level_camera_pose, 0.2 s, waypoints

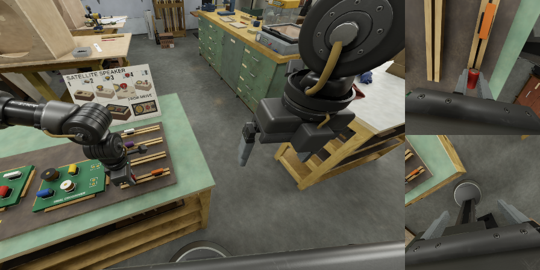R 136 242 160, 0 100 0, 100 0 8, 110. L -270 537 254, 0 100 0, 33 0 -94, 20. Base. Camera 585, 0 75 67, 100 0 0
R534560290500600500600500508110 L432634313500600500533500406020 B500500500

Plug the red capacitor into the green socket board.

L433631313499600500535500406000
